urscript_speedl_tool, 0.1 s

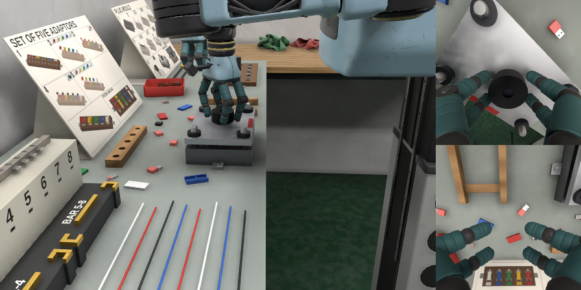R -64 264 1150, 1 100 -1, -10 -1 -99, 37, tips 19 -26 111, 19 26 111, -19 26 111, -19 -26 111. L 4 310 922, 0 100 -1, -57 0 82, 46, tips 19 31 131, 19 -31 130, -19 -31 130, -19 31 131. Base. Camera 392, -1 39 92, 100 2 0

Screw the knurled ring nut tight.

speedl(in_tool([0.000, 0.000, 0.000, 0.00, 0.00, 0.00]), a=5) # right
rq_move(173) # right
set_thumb([0.000, 0.000, 0.000]) # right
set_index([0.000, 0.000, 0.000]) # right
set_middle([0.000, 0.000, 0.000]) # right
set_ring([0.000, 0.000, 0.000]) # right
speedl(in_tool([0.000, 0.000, 0.000, -0.01, 0.00, -2.19]), a=5) # left
rq_move(146) # left
set_thumb([0.000, 0.000, 0.000]) # left
set_index([0.000, 0.000, 0.000]) # left
set_middle([0.000, 0.000, 0.000]) # left
set_ring([0.000, 0.000, 0.000]) # left
set_base([0.000, 0.000, 0.00])
